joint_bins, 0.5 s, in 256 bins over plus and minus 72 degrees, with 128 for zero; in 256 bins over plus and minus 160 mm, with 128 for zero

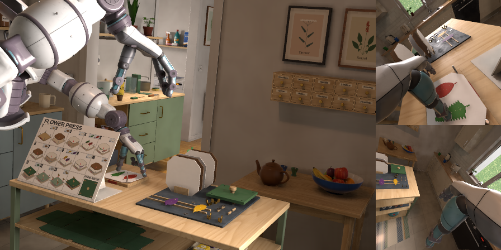R joints 96 105 -40 124 -79 88 -157, 393 -514 532, 1 -1 -100, 100 0 1, 119, tips 21 -14 152, 30 130 154, 6 130 155. L joints 109 74 -120 113 86 -29 -10, 584 327 49, 0 0 -100, -69 72 0, 84, tips 23 12 152, 22 -130 153, 9 -54 93. Torso joints 533. Base. Camera 69 -1783 687, 34 92 -18, 94 -33 8

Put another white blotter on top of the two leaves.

128 128 128 128 128 128 128 255 128 128 128 128 128 128 128 128 128 134 126 126 131 108 126 160 157 128 121 129 128 137 130 128 128 128 127 128 128 128
